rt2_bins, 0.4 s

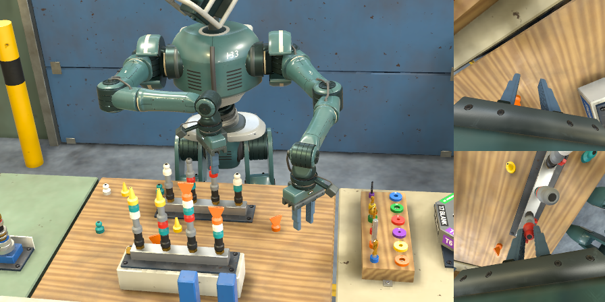R 443 11 164, 0 -1 -100, -88 -48 1, 18. L 628 266 106, 0 -1 -100, 67 -74 1, 36. Base. Camera 2057 207 1179, -86 -8 -51, -6 100 -6

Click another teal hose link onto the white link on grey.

0 128 128 128 128 128 128 171 128 128 128 128 128 128 172 128 128 128
